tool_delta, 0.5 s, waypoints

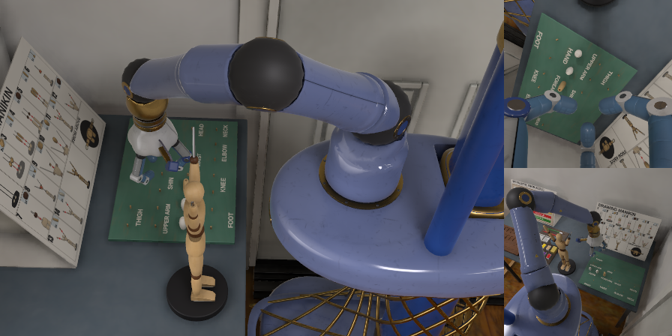R -143 980 858, 2 100 9, -100 2 2, 29, tips 0 -23 133, 19 12 133, -20 11 132. Base. Camera 1160, 3 75 66, 100 -5 0

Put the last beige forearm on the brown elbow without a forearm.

R428456625499510515499i500499500m500500500
